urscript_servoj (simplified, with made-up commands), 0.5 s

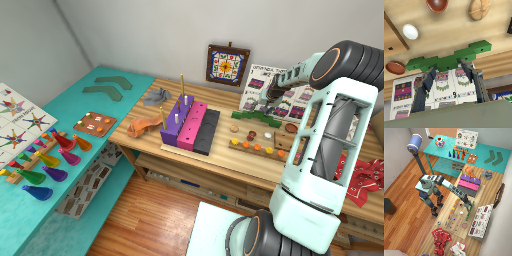R joints 10 52 10 81 -13 28 4, 707 -40 117, 34 0 -94, -1 100 0, 76. Torso joints 442. Base. Camera -8 158 751, 59 19 -79, 30 -95 0
servoj([0.1824, 0.9078, 0.1759, 1.4194, -0.2224, 0.4839, 0.0760])
rq_move(114)
set_torso([0.442])
set_base([0.000, 0.000, 0.0000])

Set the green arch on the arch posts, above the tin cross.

servoj([0.1734, 0.9302, 0.1675, 1.4018, -0.2217, 0.4790, 0.0865])
